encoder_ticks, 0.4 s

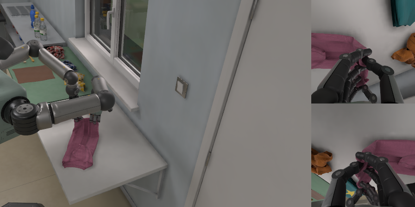R joints 93 23 -105 86 -67 4 -68, 589 -68 873, 7 16 -99, -74 -65 -15, 3, tips 0 -7 143, 23 -8 141, 0 13 147, -23 3 147. L joints 99 10 -110 98 -72 -4 38, 521 16 874, 17 4 -99, 74 65 15, 1, tips 0 5 142, 23 10 140, 0 -13 148, -23 6 143. Torso joints 717. Base. Camera -410 -1227 2049, 68 49 -55, 64 -75 12
3109,2307,857,3024,1287,2097,1275,3,0,-7,143,23,-8,141,0,13,147,-23,3,147,3172,2160,792,3159,1231,2005,2484,1,0,5,142,23,10,140,0,-13,148,-23,6,143,717,0,0,2048

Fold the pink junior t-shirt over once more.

3119,2381,873,3126,1300,2068,1296,0,0,12,131,23,-9,140,0,-2,141,-23,-12,139,3228,2104,757,3199,1241,2023,2572,0,0,-12,131,23,11,140,0,7,139,-23,12,139,715,0,0,2048
